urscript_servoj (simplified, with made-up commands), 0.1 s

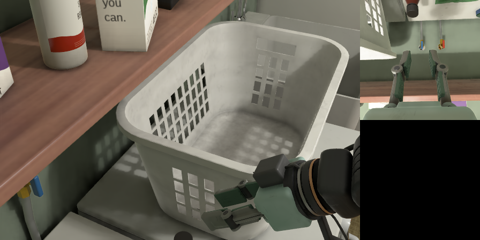R joints -13 114 148 135 -11 -65 13, 886 152 299, 77 0 -64, 0 100 0, 33. Torso joints 502. Base. Camera 761 507 730, 37 -71 -60, -89 -46 -1
servoj([-0.2250, 1.9907, 0.148, 0.135, -0.1876, -1.1362, 0.2231])
rq_move(166)
set_torso([0.502])
set_base([0.000, 0.000, 0.0000])

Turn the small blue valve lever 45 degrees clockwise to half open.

servoj([-0.2253, 1.9926, 0.148, 0.135, -0.1874, -1.1378, 0.2227])
set_base([0.030, 0.000, 0.0000])
